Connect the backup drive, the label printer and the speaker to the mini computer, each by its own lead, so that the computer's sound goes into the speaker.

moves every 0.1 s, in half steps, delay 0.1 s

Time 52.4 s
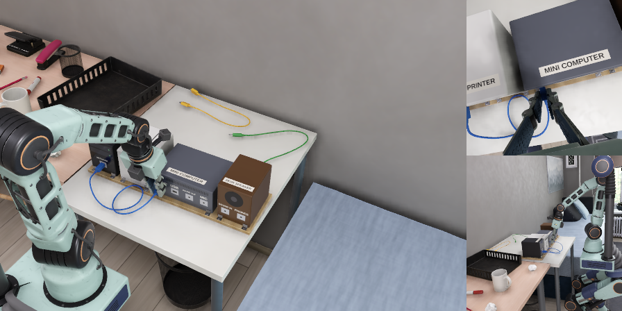C541 R453749495512596526591500458012e412637408

R500500500500500500500
hold
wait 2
R499500498500500500515
hold
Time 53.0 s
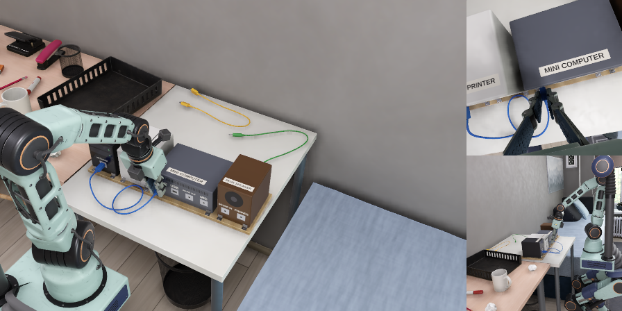C541 R453749495513596526591500458013e412637408

hold
hold
hold
hold
R496488493
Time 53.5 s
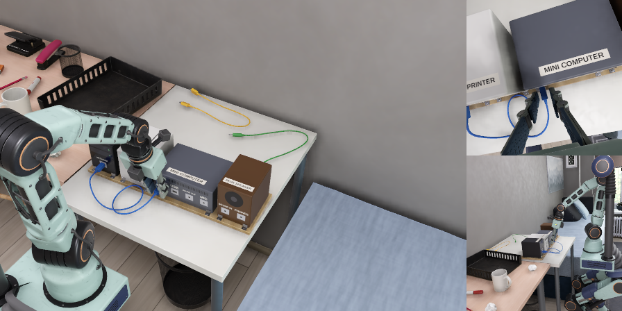C541 R453749495513596526591500458028e412637408

R491474486498498501500
R493458485498496501500
R495448489497490499500
R496434493497484497500
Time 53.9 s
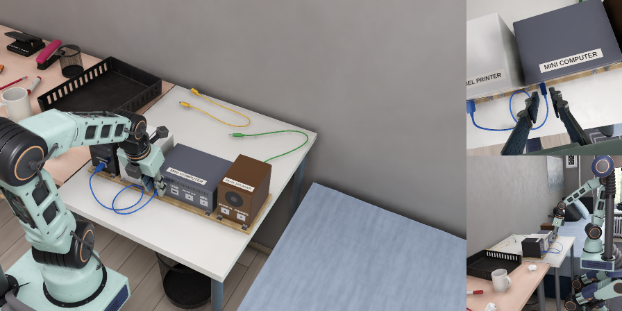C541 R452744492512596526591500459028e411638402

R496426501497480497500
R500430521497476497500
R504440539496470495500
R510458560496468493500
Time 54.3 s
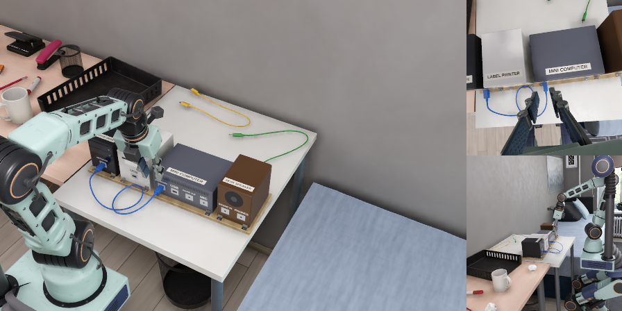C541 R451728494511596526597496475028e412639398

R514472577496468493500
R514488592496468493500
R514496600498468492500
R516500604500468492500
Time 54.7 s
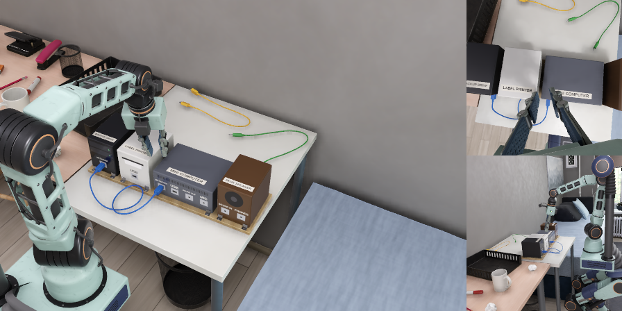C541 R453723509509596525600491496028e415636411

R518500605500468492500
R518500603501468491500
R516502604501468491500
R517502602501468491500
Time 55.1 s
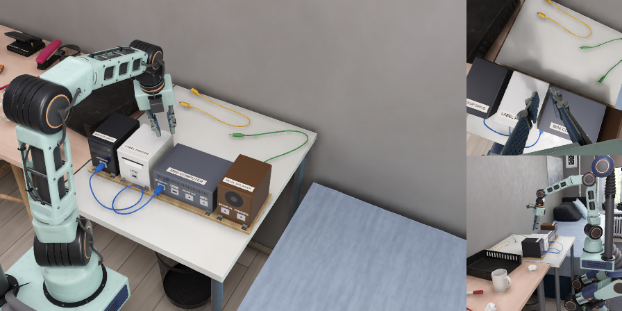C541 R456723534509596526596485524028e415636441

R517504602501468491500
R517512602503468491500
R516520598504470492500
R515530596504470492500
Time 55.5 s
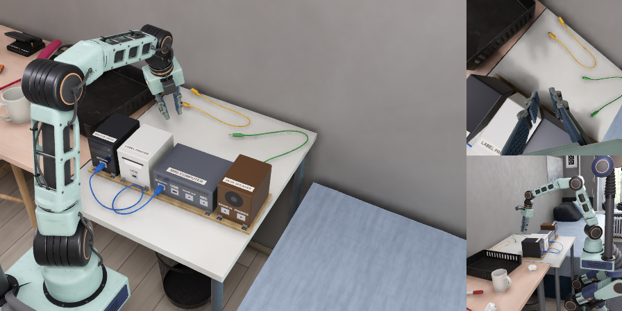C541 R459725556508596527587480546028e417642461

R515538594506470492500
R516546591506468492500
R517548589506468492500
R515552589506470492500e524554570
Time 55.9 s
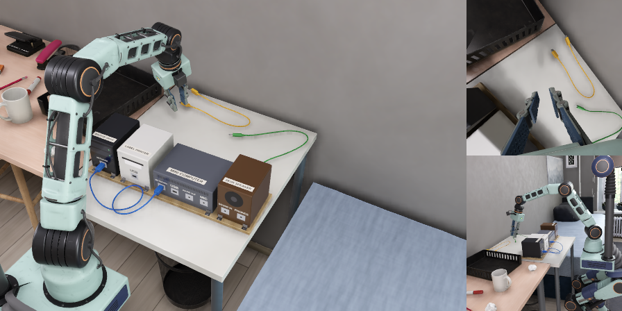C541 R462733576506595531572475564028e422651478

R513552590506470492500
R512550584506472494500
R511546576506474494500
R508538560507480496500
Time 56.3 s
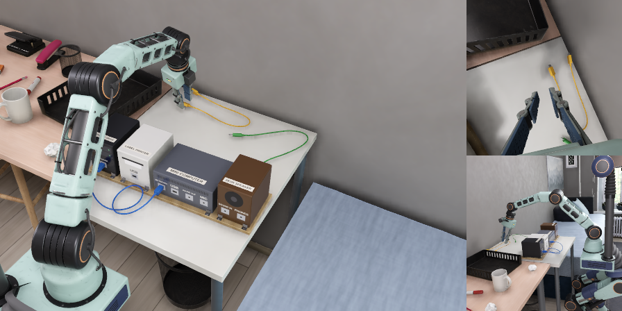C541 R464745595503594534555470578028e428665493

R504532547505486496500
R504522532504492499500
R500514519
R500506508502500499500
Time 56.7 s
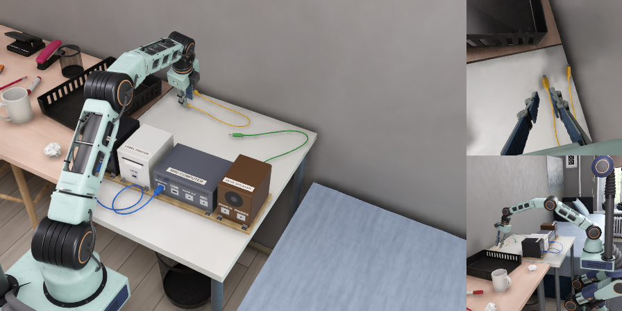C541 R465751604501593537547467582028e431673498

hold
hold
R500500500
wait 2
R502504506495500504495
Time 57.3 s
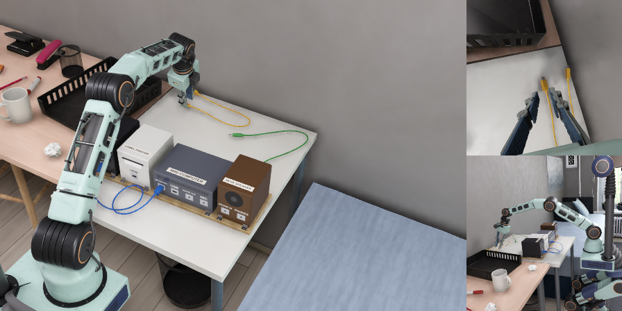C541 R464752605501593537547466582028e431673498

R504506511492500507500
R505514515490500509500
R502514514490502509500
R501516510492502507500
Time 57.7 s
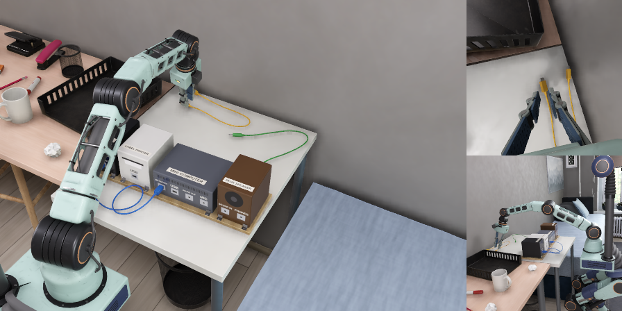C541 R465753607497595531548474584023e436685504

R500514506
hold
hold
R500500500
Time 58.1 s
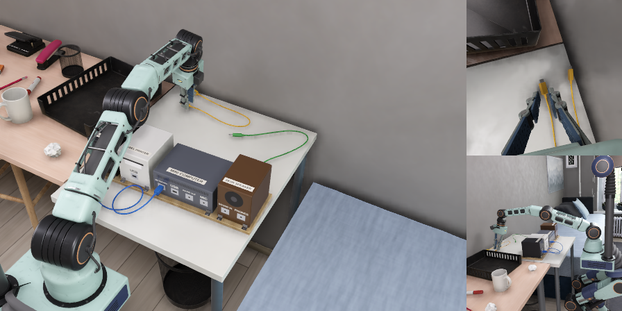C541 R465756608495596529550477584023e437689506

hold
hold
hold
R499502503
R497506503500498500500
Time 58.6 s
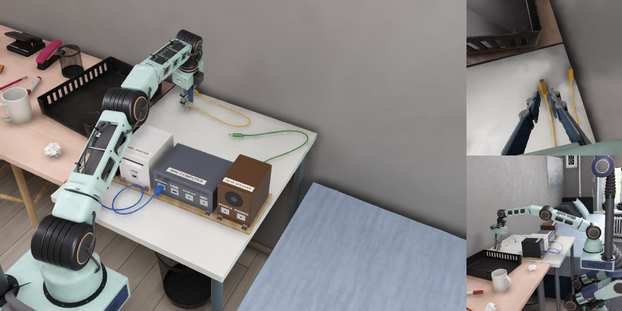C541 R465756608495596529550477584023e437689506

R495508506
R495508506498498501500
R495510506499498503500
R498510507501498502500
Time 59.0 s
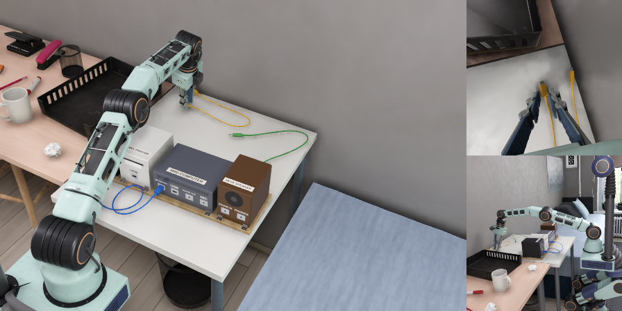C541 R464758609495596528548478585023e438693507

R498508507
R500500500500500500500
hold
hold
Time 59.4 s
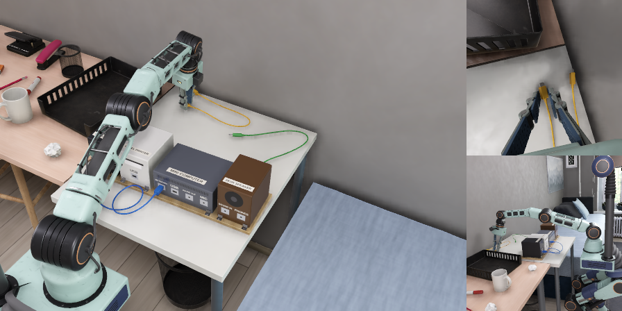C541 R464758610494596528548478585023e438693507

hold
R500500500
hold
R499500498
R496500487496496501500
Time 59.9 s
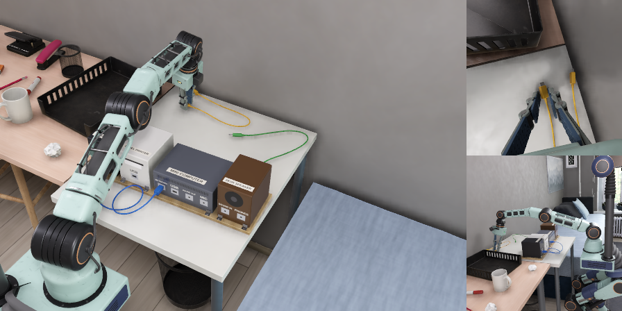C541 R464758610494596528548478585023e438693507

R491500471490492503500
R486500456485488505500
R481502447481486506500
R480502443480486504500
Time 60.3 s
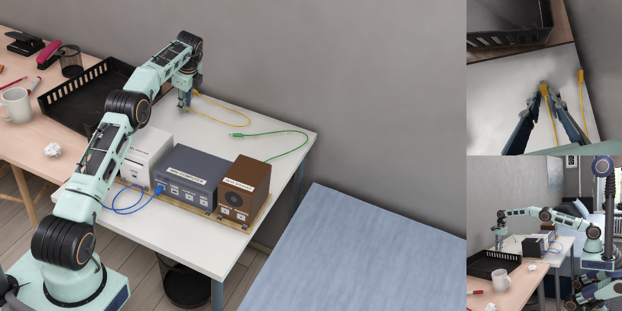C541 R462758603490597520543486589023e438690506

R483506447480486504500
R486502460485488505500
R492504473489492504500
R495502485
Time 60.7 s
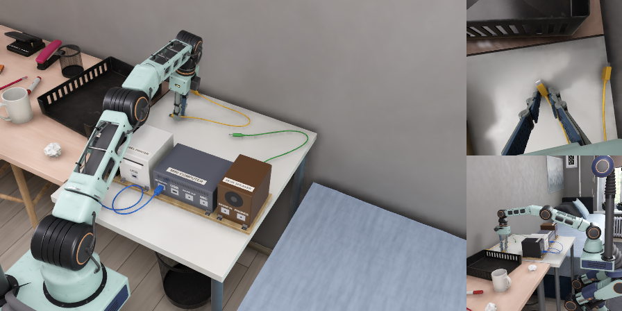C541 R459759593486599507534498594023e438689505

hold
hold
hold
hold
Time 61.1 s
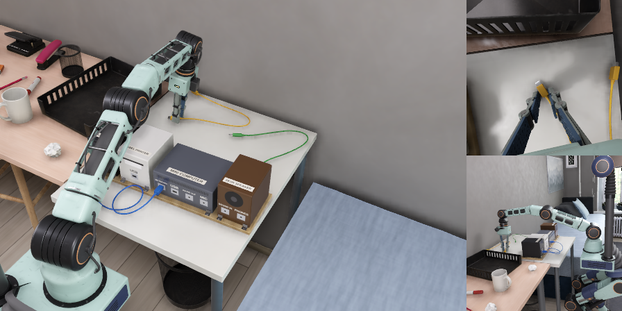C541 R458759591486599505534500594023e438688505

R498500501499484498500
R494500502499470496500
R493502504499464496500
R492502502499468496500
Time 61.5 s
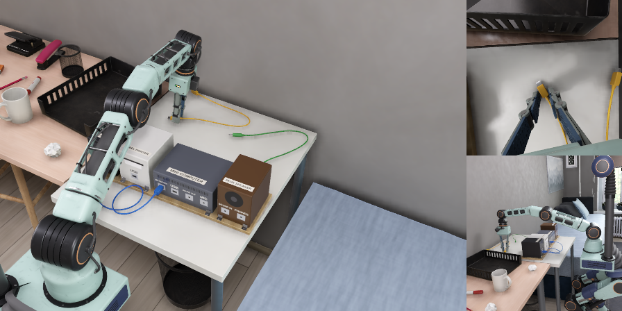C541 R458759592487599504523500597023e438691506

R496502501499480496500
R498500501
hold
hold
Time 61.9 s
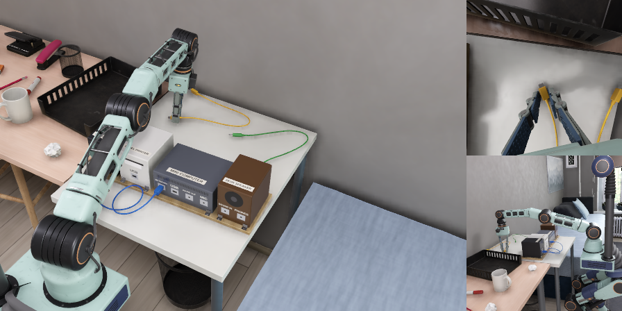C541 R457759592488599501507500600023e437695508

hold
R500502500500500500493
R499510498
R501516496
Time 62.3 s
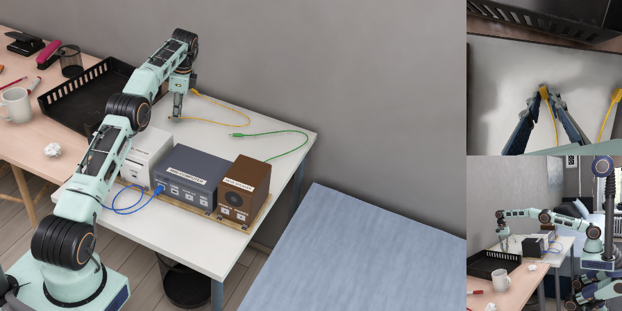C541 R457759592488599501508500600017e437694508

R501518496
hold
hold
R501506496498500501492
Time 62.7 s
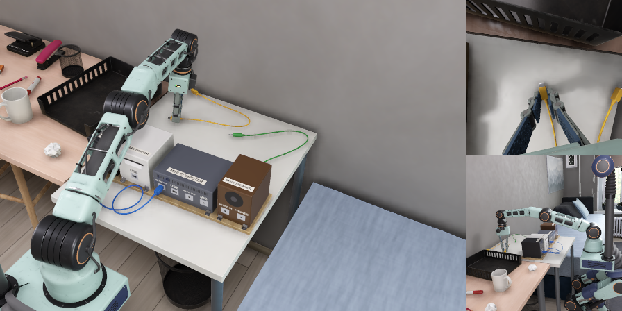C541 R457759592489599502507499600017e437693507

R500490494498502501492
R498470488499506503492
R498450480501510502500
R497438463500516500500
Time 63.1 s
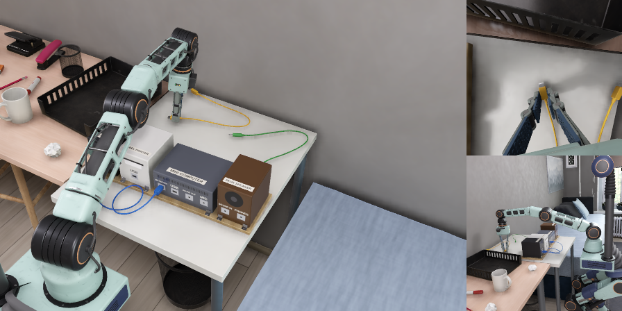C541 R457755590488599501510500599016e436687505

R495434449500524500500
R492432435500532500500
R491432423500538500500
R491434417498540501500e460410425
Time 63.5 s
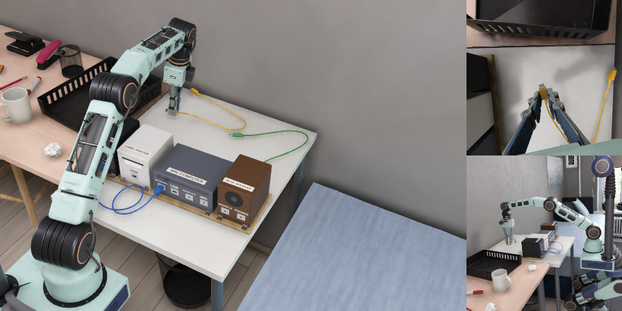C541 R456741578489599505530499595016e431664490

R492434414496542501500
R491434417496542501500
R491436417498540501500
R492444413498540501500
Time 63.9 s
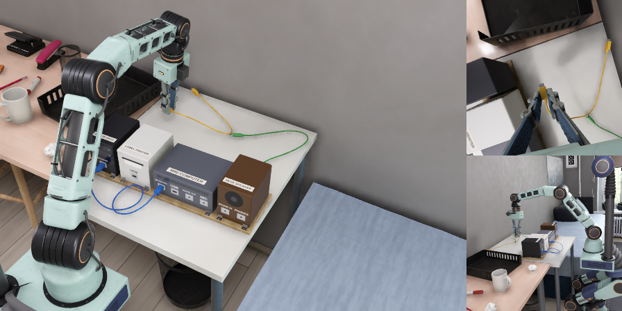C541 R454726560490599508558499581016e423648472

R490450409498542501500
R483462407496542501500
R475472407496542501500
R465486406498542501500
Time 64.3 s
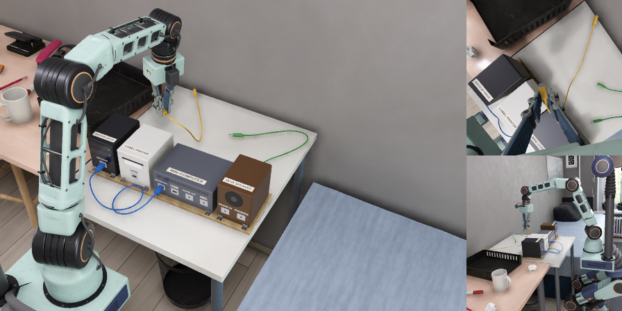C541 R452717541493599511580499560016e417638451

R456494407498542501500
R447498410498542501500
R440500414497542503500
R436502417497542503500
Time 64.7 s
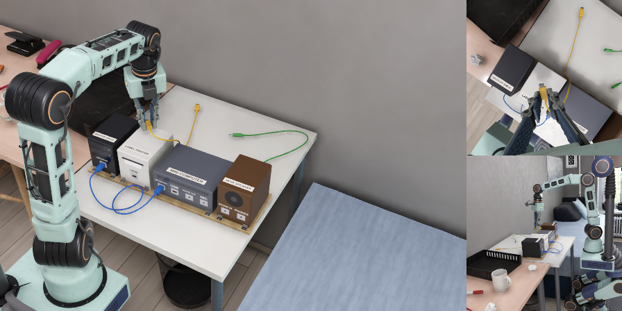C541 R442715520497599513595499531016e414635426

R437508419498542501500
R444518429498542501500
R455534443499542503500
R469556460497542503500
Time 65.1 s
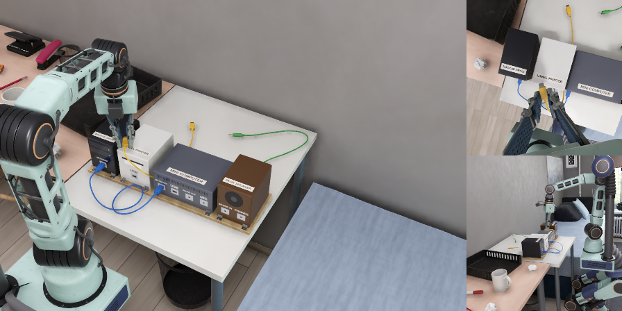C541 R431717505501599513600499504016e413636410

R479572473499540503500
R492582488498538501500
R499586498500536500500
R504576505500528500500
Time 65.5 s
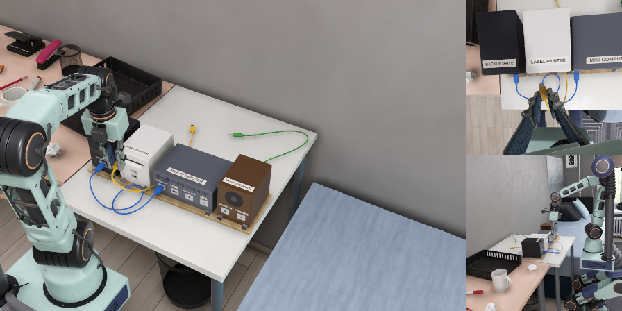C541 R426732499504599512597499474016e410637407

R504558505500520500500
R506540505502512499500
R506524505503506501500
R503512503
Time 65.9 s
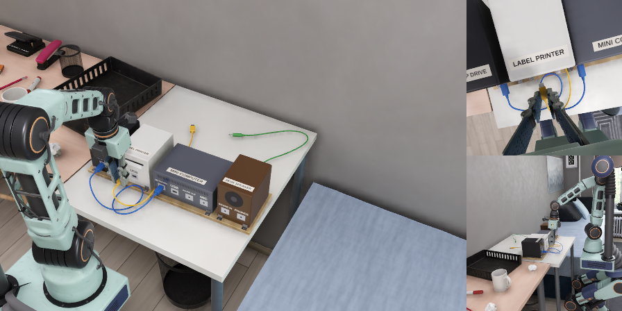C541 R427745500506599511591499459016e410636414

R501504504500500500500
hold
hold
hold
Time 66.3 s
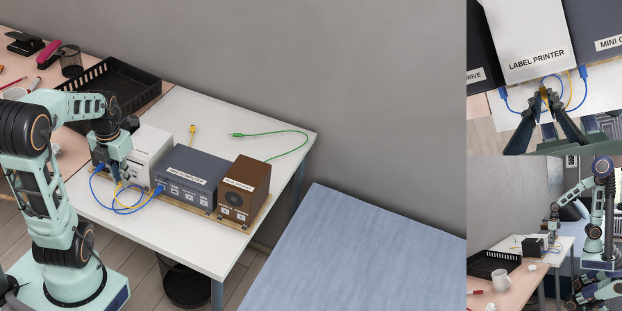C541 R428747500505599511591500458016e410635416

R503500501
R505500503
R508500504
R508500504
R508502504
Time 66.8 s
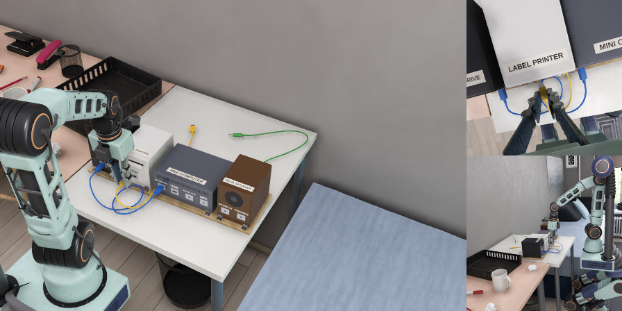C541 R429747501505599511591500458016e411635417

R508502504
R509500503
R509500503
R508502504
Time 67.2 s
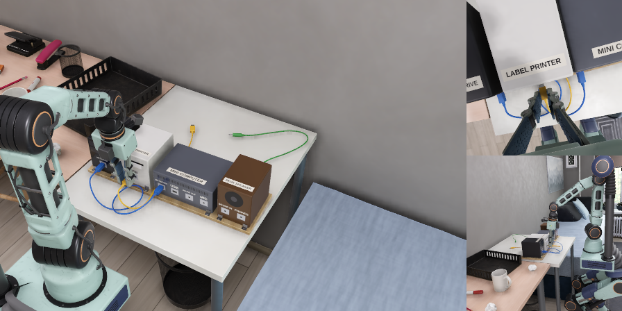C541 R431747502505599511591500458016e411635418

R504504505
R503504503
R503506503
R503506503
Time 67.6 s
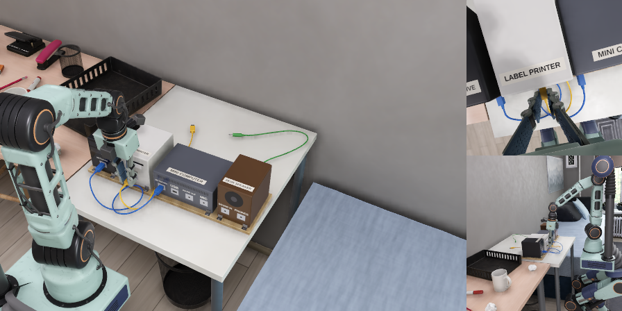C541 R432748503505599511591500458016e411635420

R501506504
R501504504
R499500498
hold
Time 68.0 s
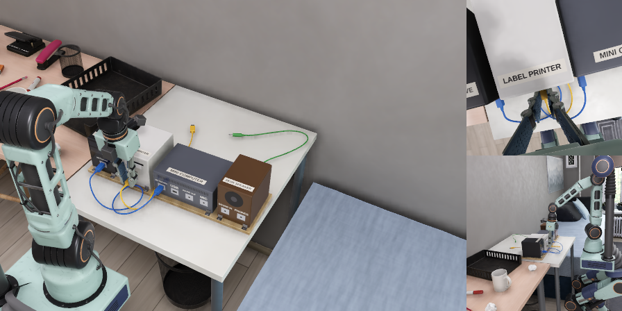C541 R432749503505599511591500458016e411635421

hold
R500500500
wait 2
R501500502504500501500
R503500503506500500500
R504500505505500494500
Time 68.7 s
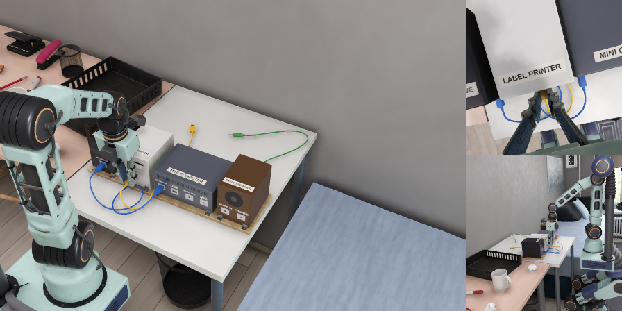C541 R432749503505599513591501458016e411635419

R505500509501500491500
R506498513500500500500
R507498515499500509500
R507498517503500503500
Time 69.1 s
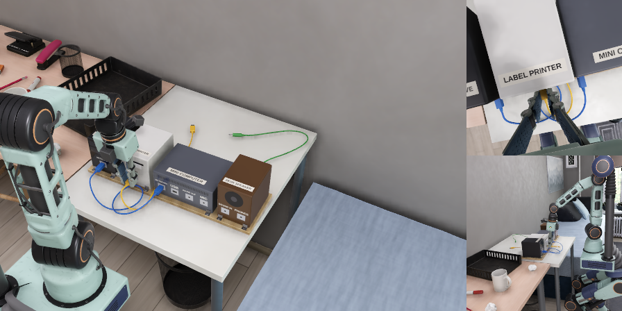C541 R432749504506599512591500458016e411635421

R508500518506502494500
R508500520
R508498520502500499500
hold
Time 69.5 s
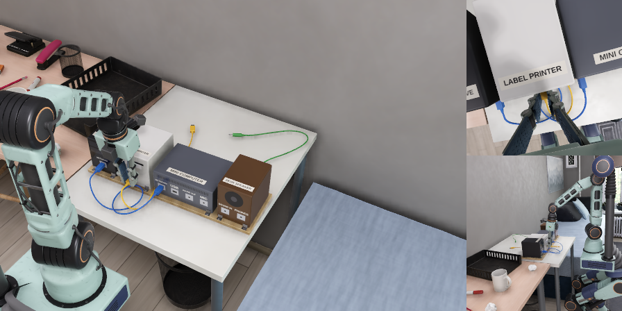C541 R432749504506599512591499458016e412635422

R507500517
hold
hold
R508498518
R508498520
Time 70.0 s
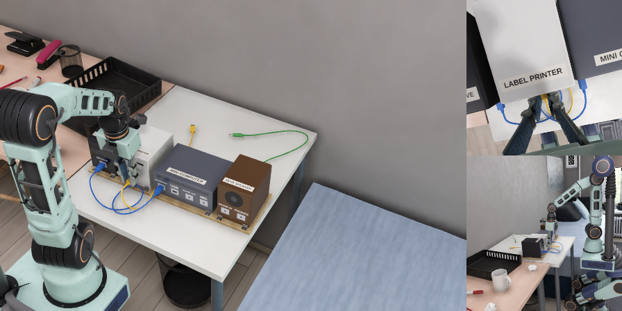C541 R432749505506599511591500458016e412635423

hold
hold
hold
R510498520507500496500
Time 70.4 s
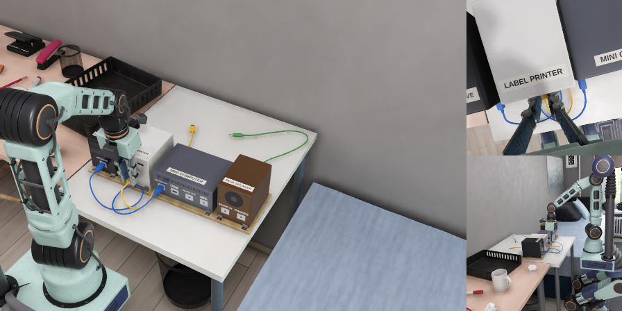C541 R432749505506599510591499458016e412635423

R509498522508500493500
hold
R508498518507500496500
hold
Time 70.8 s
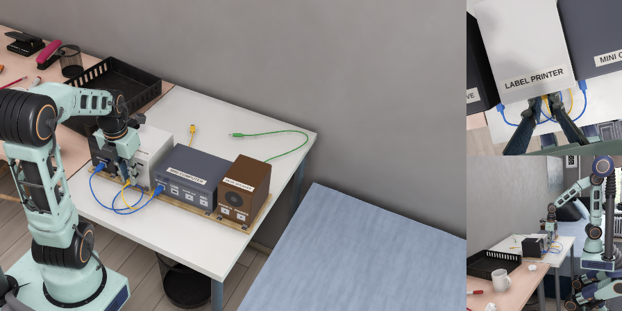C541 R433749505508599512591498458016e411635423

hold
R504496507
R499496496
R498496494506500498500
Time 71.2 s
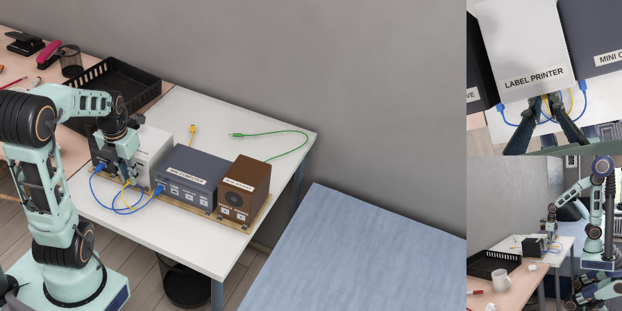C541 R433749505509599514590498457016e411635421

hold
R499496496
hold
R499500498
hold
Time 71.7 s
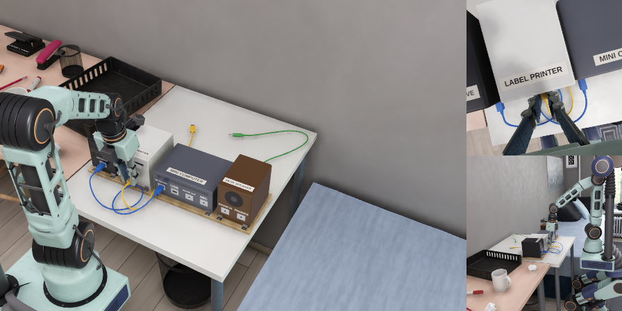C541 R433749505509598515591498458016e411635420

hold
hold
R500500500
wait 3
R500500500500500500512
hold
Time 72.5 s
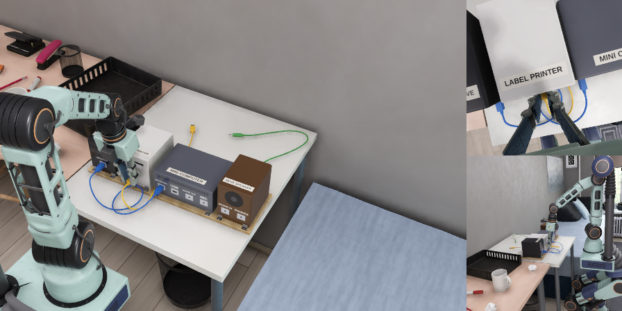C541 R433749505509598515591498458016e411635420

hold
hold
hold
hold
R496486493
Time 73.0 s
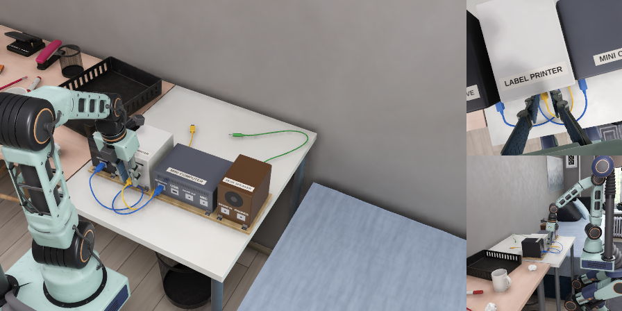C541 R433749505509598515591498458028e411635420

R492470488
R491454486500498500500
R494444487500496500500
R495430489498494501500
